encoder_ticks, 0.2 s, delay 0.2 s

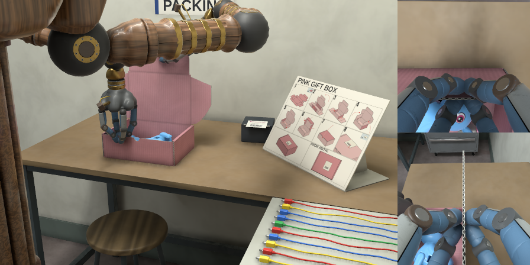R joints 43 90 -87 74 139 -68 67, 814 -105 344, -2 82 -57, 69 -40 -60, 9, tips 0 -15 179, 14 0 180, 1 14 179, -13 -1 180. L joints 22 91 -106 104 86 -74 38, 609 -19 84, 0 0 -100, -71 70 0, 4, tips 0 12 178, 11 1 178, -1 -12 178, -12 -1 179. Torso joints 310. Base. Camera -758 -822 626, 89 33 -32, 34 -94 -1
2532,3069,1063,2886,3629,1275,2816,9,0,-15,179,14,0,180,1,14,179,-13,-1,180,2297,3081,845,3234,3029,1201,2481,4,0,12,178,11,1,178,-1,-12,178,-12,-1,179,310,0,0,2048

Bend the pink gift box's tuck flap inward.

2588,3055,1073,2996,3567,1370,2784,0,0,9,164,-20,-1,156,0,-18,157,17,0,157,2297,3082,845,3235,3030,1200,2481,0,0,-2,170,-10,-1,164,0,11,164,10,0,165,310,0,0,2048
